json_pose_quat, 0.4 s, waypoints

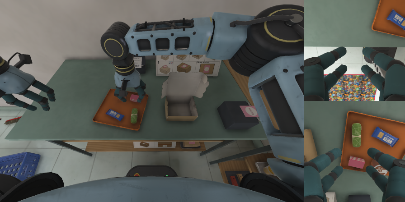R 404 85 157, 0 0 -100, 0 100 0, 43, tips 18 -29 131, 19 30 131, -19 29 132, -19 -29 131. L 331 370 211, 0 -1 -100, 0 -100 1, 26, tips 19 21 131, 19 -21 131, -19 -21 131, -19 21 131. Base. Head 0 54. Camera 126 4 511, 58 0 -81, 0 -100 0
{"right": {"position": [0.404, 0.085, 0.157], "rotation": [0.001, 0.001, 1.000, -0.002], "gripper": 0.043, "thumb": [0.018, -0.029, 0.131], "index": [0.019, 0.030, 0.131], "middle": [-0.019, 0.029, 0.132], "ring": [-0.019, -0.029, 0.131]}, "left": {"position": [0.331, 0.370, 0.211], "rotation": [0.003, 1.000, 0.002, -0.002], "gripper": 0.026, "thumb": [0.019, 0.021, 0.131], "index": [0.019, -0.021, 0.131], "middle": [-0.019, -0.021, 0.131], "ring": [-0.019, 0.021, 0.131]}, "base": [0.000, 0.000, 0.000], "head": [0.001, 0.949]}

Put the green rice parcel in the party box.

{"right": {"position": [0.404, 0.084, 0.157], "rotation": [0.001, 0.001, 1.000, -0.001]}, "left": {"position": [0.331, 0.369, 0.211], "rotation": [0.002, 1.000, 0.002, -0.002]}, "base": [0.010, 0.064, 0.000], "head": [0.002, 0.948]}
